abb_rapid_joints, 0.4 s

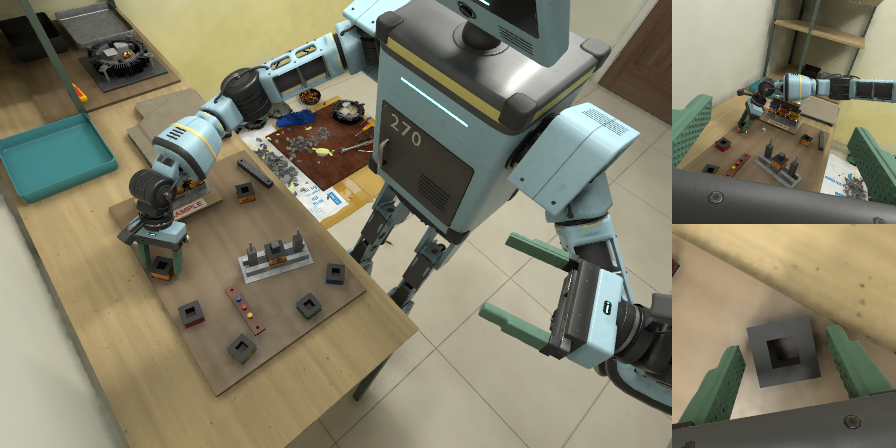R joints 75 27 -74 49 -101 58 -21, 647 -244 862, 28 24 -93, 63 -77 -1, 67. L joints 27 51 30 120 -52 77 -29, 343 313 1305, 33 -94 -7, -94 -33 -1, 110. Torso joints 507. Base. Camera 683 326 1709, -44 -40 -81, -76 64 10
T_ROB_R: MoveAbsJ [75.4,26.7,-74.3,49.1,-101.2,58.3,-21.1], vmax, fine, tool0;
T_ROB_R: g_MoveTo 66.7;
T_ROB_L: MoveAbsJ [26.9,51.2,30.0,120.2,-52.2,76.5,-28.8], vmax, fine, tool0;
T_ROB_L: g_MoveTo 110.0;
Set_torso [506.6];
Set_base [0.0,0.0,0.0];

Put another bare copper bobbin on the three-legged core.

T_ROB_R: MoveAbsJ [75.0,26.3,-74.3,48.2,-101.1,57.8,-21.7], vmax, fine, tool0;
T_ROB_R: g_MoveTo 34.7;
Set_base [-0.2,-0.2,0.0];
